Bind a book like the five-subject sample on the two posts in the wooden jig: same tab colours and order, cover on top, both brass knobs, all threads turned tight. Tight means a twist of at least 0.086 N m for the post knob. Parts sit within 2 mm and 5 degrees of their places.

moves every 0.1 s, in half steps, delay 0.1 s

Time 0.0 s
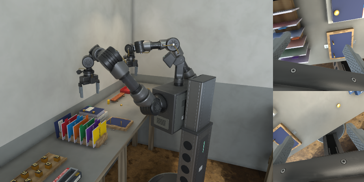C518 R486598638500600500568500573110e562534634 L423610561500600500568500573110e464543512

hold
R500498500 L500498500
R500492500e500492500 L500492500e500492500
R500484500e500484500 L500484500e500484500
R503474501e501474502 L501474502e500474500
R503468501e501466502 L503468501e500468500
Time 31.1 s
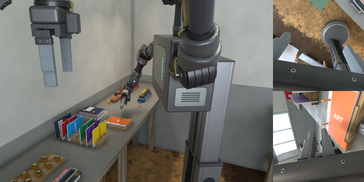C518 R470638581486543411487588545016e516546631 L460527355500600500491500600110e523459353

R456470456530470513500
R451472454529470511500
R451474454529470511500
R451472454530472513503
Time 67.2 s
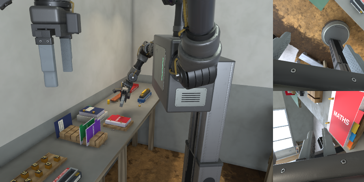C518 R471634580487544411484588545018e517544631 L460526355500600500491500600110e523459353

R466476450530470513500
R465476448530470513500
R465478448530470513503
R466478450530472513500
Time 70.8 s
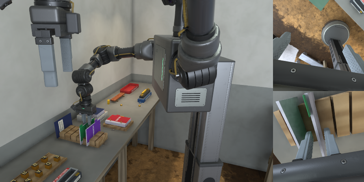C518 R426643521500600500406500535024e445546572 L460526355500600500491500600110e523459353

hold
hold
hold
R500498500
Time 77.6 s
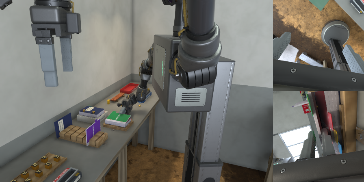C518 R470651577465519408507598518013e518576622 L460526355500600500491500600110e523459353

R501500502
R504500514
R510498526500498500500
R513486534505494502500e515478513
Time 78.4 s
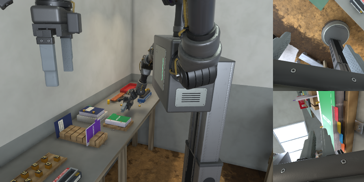C518 R473642584474527407499596529013e517559628 L460526355500600500491500600110e523459353

R488442492530474513503e497392523
R473456479530472513500
R458466471530470513505
R447474465530470513500
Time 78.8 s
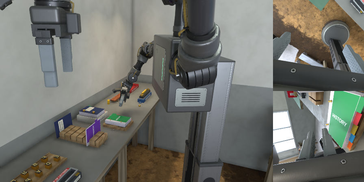C518 R468633581487543411484588545018e517543631 L460526355500600500491500600110e523459353

R439476462530470513500
R438478460531470510500
R437480458532472512503
R438480460530472513500
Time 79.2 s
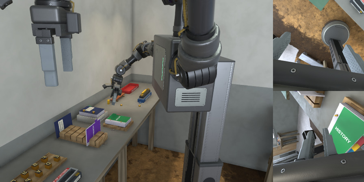C518 R458629574498558419469577556021e512543630 L460526355500600500491500600110e523459353

R439480462530472513500
R434478462530472513500
R434480462530472513503
R432484461530472513500
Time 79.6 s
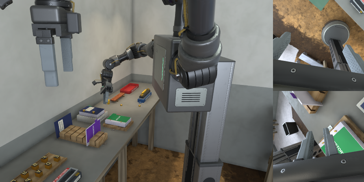C518 R445625567505573432451561562024e500545626 L460526355500600500491500600110e523459353

R428488458530472513500
R425494457530472513500
R423498456530472513500
R418504456530472513500
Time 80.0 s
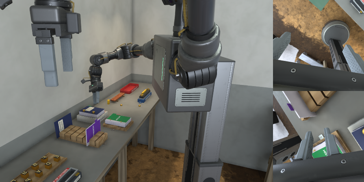C518 R431623559510586450434544562024e482546618 L460526355500600500491500600110e523459353

R413508454530474513500e392478413
R410514453530474513500e399472403
R407518450531472514500e402470391
R406522448531472514500e407474380
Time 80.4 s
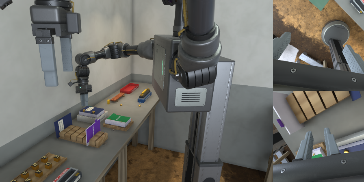C518 R412626548509596472419523554024e457542596 L460526355500600500491500600110e523459353

R404522449531472514500e416480369
R407520455530474513500e430486363
R412518457527476512500
R429514464523480512500
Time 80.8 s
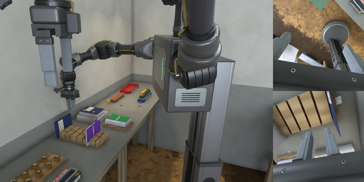C518 R394629539504600492409507541024e443538569 L459526355500600500491500600110e523459353

R450512472515486509500
R474508486509492505500
hold
R499502503
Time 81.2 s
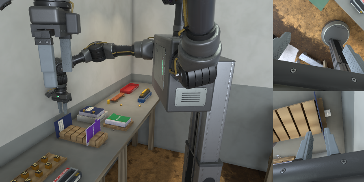C518 R387631535500600500406500534024e440539557 L460527355500600500491500600110e523459353

hold
hold
hold
R500510500
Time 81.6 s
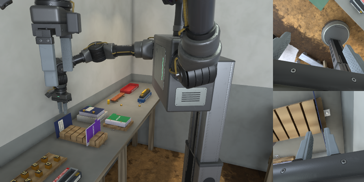C518 R387631535500600500406500535024e440539557 L460526355500600500491500600110e523459353

R500520500
R502534499
R500542500
R501540502
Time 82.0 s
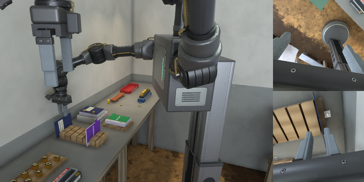C518 R387636535500600500406500535024e440543555 L460526355500600500491500600110e523459353

R500530500
hold
hold
R500500500
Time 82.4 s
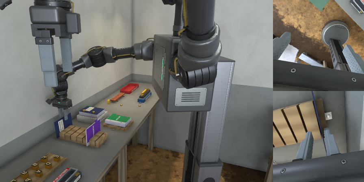C518 R387640535500600500406500535024e440546554 L460526355500600500491500600110e523459353

R500500500500500500476
hold
hold
hold
hold
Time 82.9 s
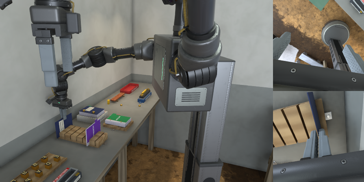C518 R387640535500600500406500535001e440546553 L460526355500600500491500600110e523459353

hold
R500490500
R500474500
R500446500
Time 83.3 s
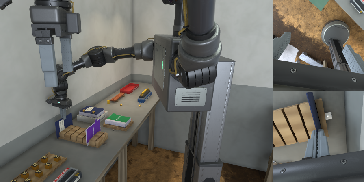C518 R387639535500600500406500534001e440545554 L460526355500600500491500600110e523459353

R500418500
R500394500
R501380502e503412521
R513388505495504498500
